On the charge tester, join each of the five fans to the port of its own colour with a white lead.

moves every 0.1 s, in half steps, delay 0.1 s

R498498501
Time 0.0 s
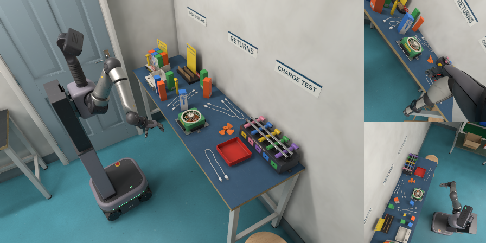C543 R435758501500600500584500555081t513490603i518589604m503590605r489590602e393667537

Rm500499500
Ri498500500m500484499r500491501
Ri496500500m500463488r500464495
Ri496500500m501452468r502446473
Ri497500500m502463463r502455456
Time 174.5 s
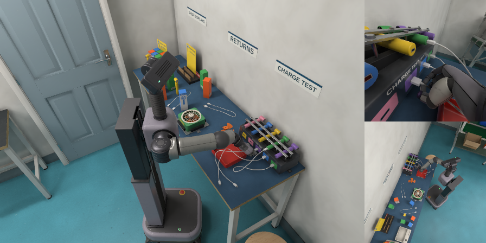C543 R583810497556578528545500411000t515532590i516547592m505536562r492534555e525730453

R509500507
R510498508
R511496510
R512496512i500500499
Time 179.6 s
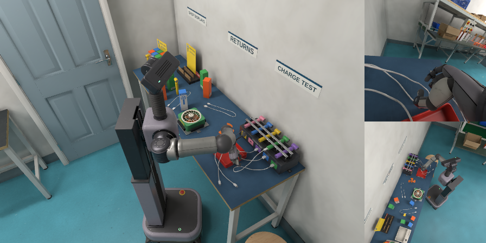C543 R557802471546588487473500404014t514521590i514558592m505536562r492534555e526724442

R458516453503548510500
R458518453503550510500e500502472
R458518453504550507500e499500470
R458518453504550507500
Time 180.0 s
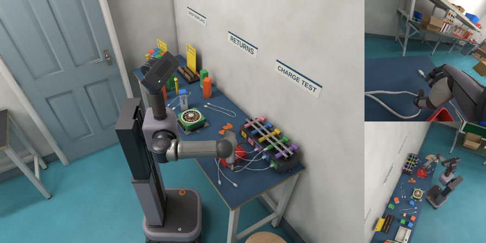C543 R550805463537590478448500415014t514521590i514558592m505536562r492534555e526726437

R458516453506550506500
R460516452507548508500
R462516455506546506500
R465514460506542506500
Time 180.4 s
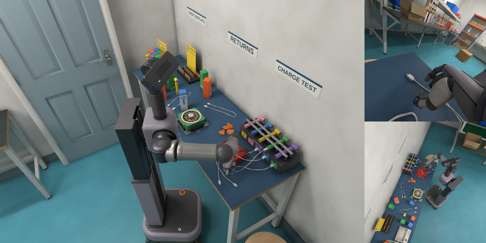C543 R544808455527592472427500432014t514521590i514558592m505536562r492534555e526727431

R475510473
R486504485501516502500
hold
R497500499500502500500
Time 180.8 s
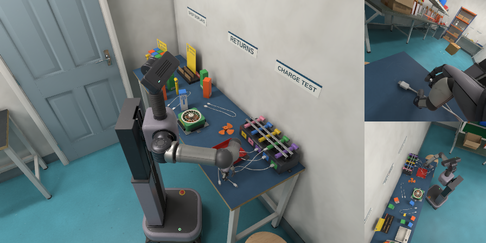C543 R540810451520593470417500444014t514521590i514558592m505536562r492534555e525728425

hold
hold
hold
R510508489500496500500
R525518479500490500500
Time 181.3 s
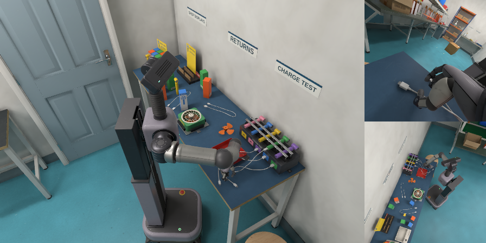C543 R540810451520593470417500444014t514521590i514558592m505536562r492534555e525728424

R533530469500486500500
R536534467500486500500
R527536475500490500500
R516534484
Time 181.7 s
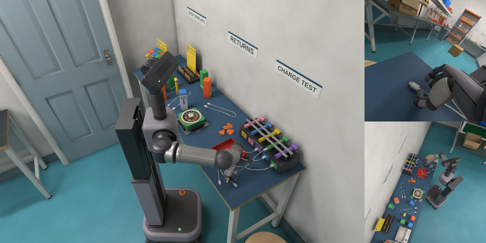C543 R545814446522593472421500439014t514521590i514558592m505536562r492534555e524730424

R506524494500496500500
hold
R498504501
hold
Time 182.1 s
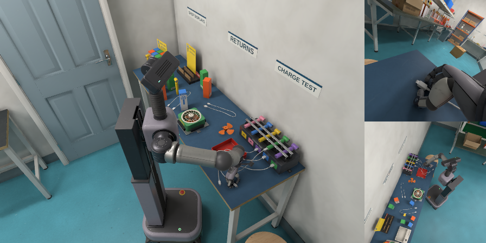C543 R546818445522593472422500437014t514521590i514558591m505536562r492534555e524732425

hold
Rt500505500i500495500
R498498501
hold
Ri501495500
Ri501495500
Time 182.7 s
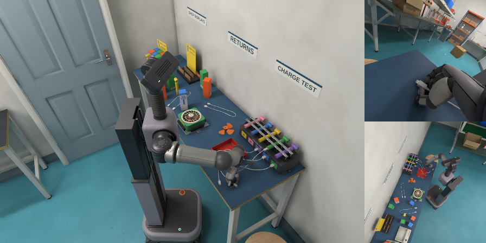C543 R546818445522593472422500437008t515525590i515554591m505536562r492534555e524732425

Rt500502500
Rt500502500i500495500
Rt500501500i500497500
Rt500500499i500498499m500500499
Rt501502498i501497497m500500497r500500498
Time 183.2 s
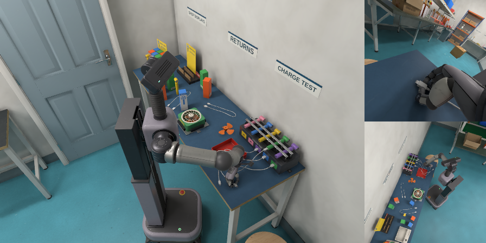C543 R546818445522593472422500437004t514526591i515549592m505536562r492534555e524732425

hold
Rt501505499i501496499m500500497r500500497
R499498503t500504499m500500497
Rr500500498
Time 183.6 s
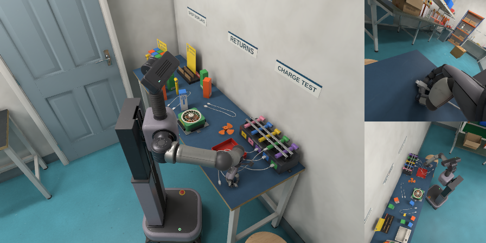C543 R546818445522593472422500437003t515526590i516548591m506536559r492534553e524732425

R501486502t500507497i501493496m500500497r500500498
R501462502500498500500t501511496i502490494r500500498
R509438504500488500500t501511495i502489493m500500497r500500498
R521422508500476500500t501512495r500500498
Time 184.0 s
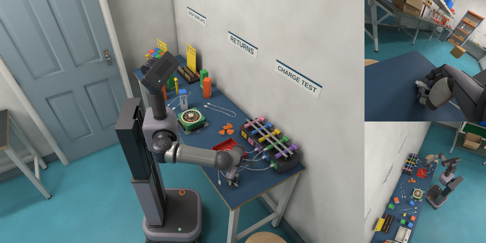C543 R546816445522593472422500437002t515527590i517548592m506537556r492534551e524731424

R534422515500464500500i498489493r500500498
R544430516501456502500m500501499r500501498
R548442518501452502500t502512494m500501499
R550452517501450502500
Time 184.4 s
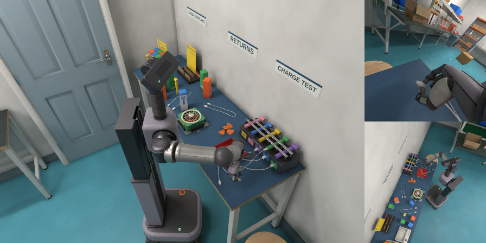C543 R551805446526594477433500425003t514527591i515548592m506537554r492534548e524723424

R550456517501448502500
R550458517501448502500r500501499
R550458517501448502500
R551458519501448502500
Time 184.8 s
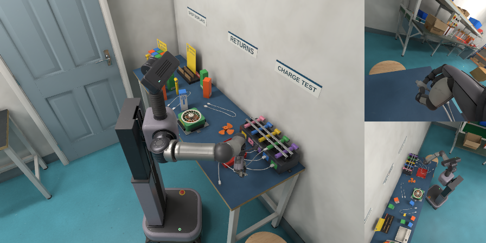C543 R559798449530594485457500410003t515527591i515548592m506538553r492535548e524717425

R551458519501448502500
R551458519499448503500
R551458516498448501500
R551458516498448501500
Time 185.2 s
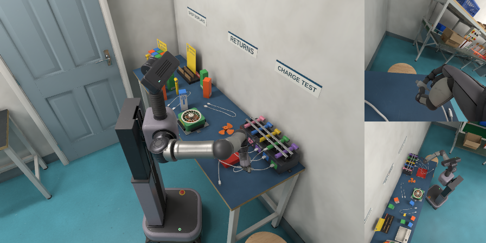C543 R568791452532595495484500401003t515527591i515548592m506538553r492536547e523712425

R551458516500448500500
R551458519501448502500
R553462520501448502500
R560466523499448503500
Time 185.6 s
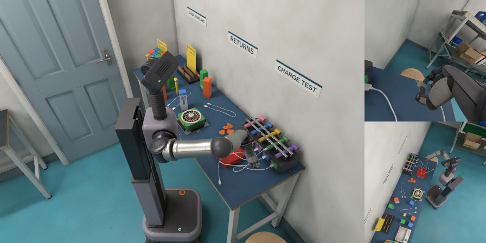C543 R576785455531595504512500401003t515527591i515548592m506538553r492536547e522708423

R569484527498454501500
R579512535498464501500
R579534540500478500500
R573544538
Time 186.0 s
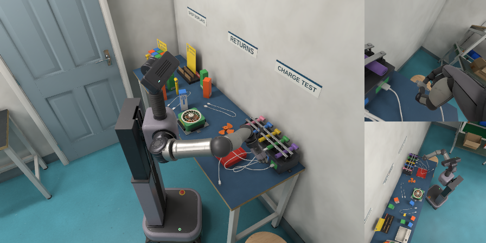C543 R586782459528595511537500407003t515527591i515548592m506538553r492536547e522707424

R561540534
R548532527
R534522522
R520512514
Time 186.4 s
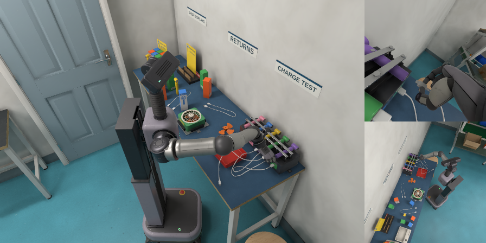C543 R597788464527595512541500409003t515527591i515548592m506538553r492536547e525715433

R509504507
hold
hold
hold
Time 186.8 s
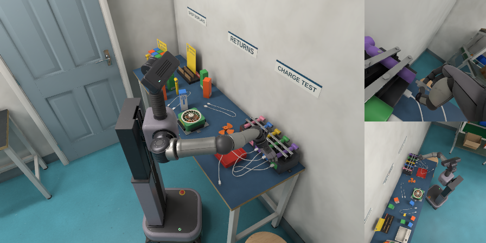C543 R600790466527595513541500409003t515527591i515548592m506538553r492536547e526718436

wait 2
R499498503496500498500
R502498503493500495500
R506498506
R509498507
R507498508
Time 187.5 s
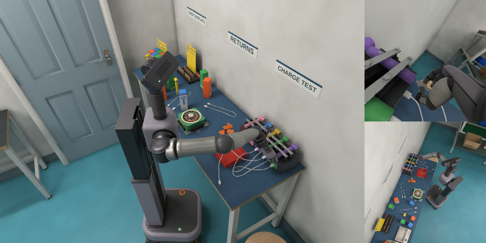C543 R601790466529595510541497409003t515527591i515548592m506538553r492536547e526718438

R505498504
R502498503
hold
hold
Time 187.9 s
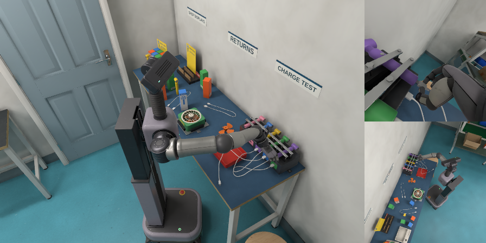C543 R602790467529595509541496409003t515527591i515548592m506538553r492536547e526719439

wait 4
Rt502519489i504482487r500500501
R500498504t504527481i506476478
R503498505500502500500t504528479i507475476
R504498507500504500500i507474476
R508498509500506500500t505528478r500500499
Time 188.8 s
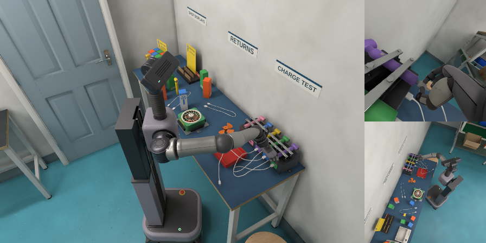C543 R602790467529595509541496409003t514527591i515548592m506538553r492536548e526719439

R508500509500508500500t505528478i507474475
hold
hold
R504500507
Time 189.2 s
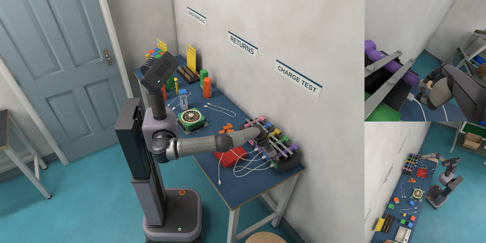C543 R602790467530595508538496407002t513528591i515549593m506538553r492536547e526721441

hold
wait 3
R505500509503506501500
R508500509505510501500
R509500511497512499500
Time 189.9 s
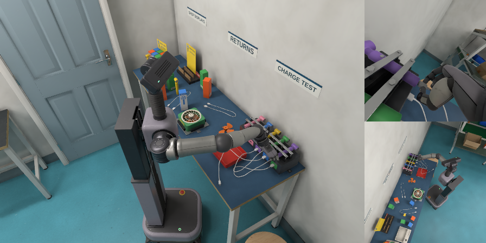C543 R602790467530595508537497407002t513529591i515549593m506538553r492536547e526721442

R509500511488510495500
R508500509495508499500
R511498510508504502500
R511500510505502501500t507526480i508472473m500500499
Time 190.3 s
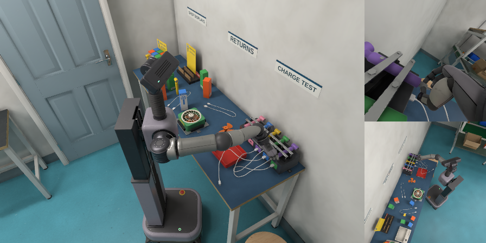C543 R603790468531595504531494405001t512529590i515550593m506538553r492536547e526723446

R511498510494500497500
R511498510494500497500
R511498510503498501500
R510498508509498504500
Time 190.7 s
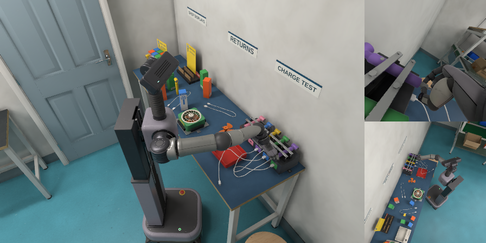C543 R603790468531595504530494405001t511530590i515550593m506538552r492536547e526724447

R510498508508498502500
hold
hold
hold
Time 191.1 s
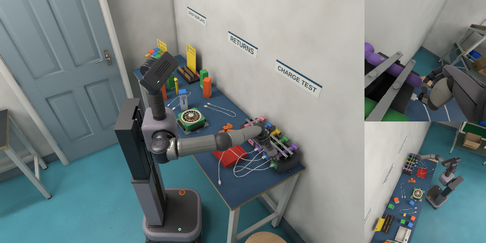C543 R604790468530595508530499405001t511530590i515550593m506537552r492536547e526724446

R509498507497494499500t505514492i504482489
R506498503496490498500t501500500i500499500
R503498501495486499500t500499500i500502500
R500498500497486499500t501497500i500503500
R495498496498488501500t500496500i499504500
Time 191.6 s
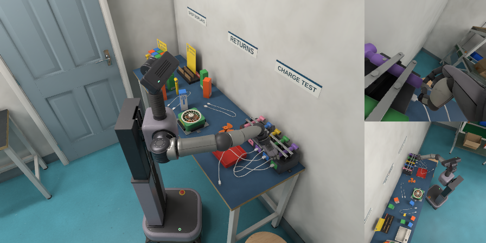C543 R604790469530595508534497406002t510529590i515551593m506537552r492536547e526723445

R493494495500492500500t501492500i499507499m500499502r500499502
R491478496t502492501m500499506r500499504
R487462494501496495500t503495501i500504499m500499507r500498506
R475448489506496487500i500501499m500500507r500498505e492450442
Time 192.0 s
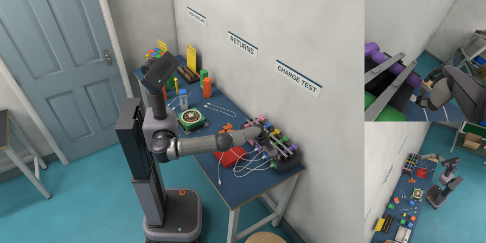C543 R604789468530595509539497408012t511522590i514557592m506537554r492535548e526721442

R461444481512494477500r500499505
R451446476518492471500m500500503
R447452473520490467500
R448460475521490469500
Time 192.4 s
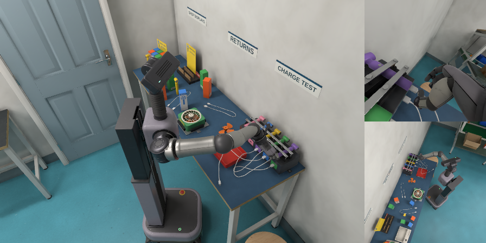C543 R599781466539591514541497409014t513521591i514558592m506536561r492533555e524712432

R454468481519492473500
R467480487512494481500
R481490495
hold
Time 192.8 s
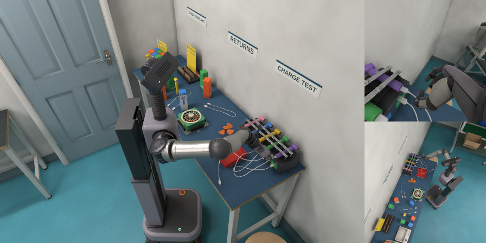C543 R593775462551582525545500411014t514520591i514558592m506536562r492533555e520705419

hold
hold
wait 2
B500500502
B500500507
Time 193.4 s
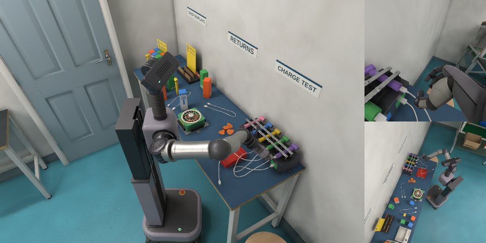C543 R592775462552581526545500411014t514520591i514558592m506536562r492533555e519705418

B500499515
B500498524
B500497533
B500497541
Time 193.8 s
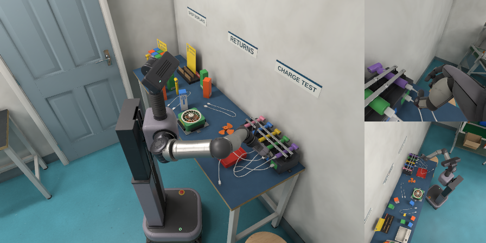C543 R592775467551581528549500413014t514520591i514558592m506536562r492533555e522705421

B501497548
B501497554
B501496561
B500495567
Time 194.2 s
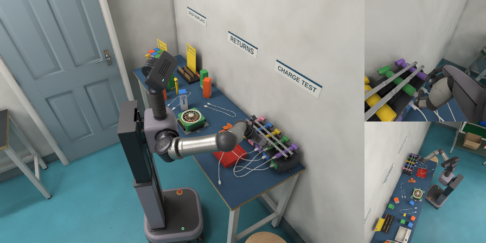C543 R593775486547581535560500420014t514520591i514558592m506536562r492533555e529705431

B500495573
B500495577
B501495581
B501494584
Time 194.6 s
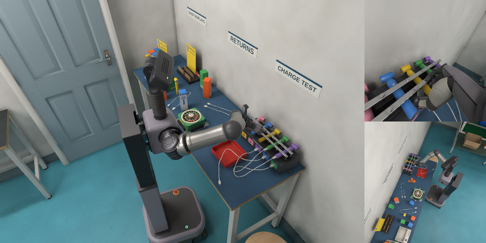C543 R589775515539581544575500434014t514520591i514558592m506536562r492533555e537705448

R498498501 B501494586
B501494587
B501494588
B501494588
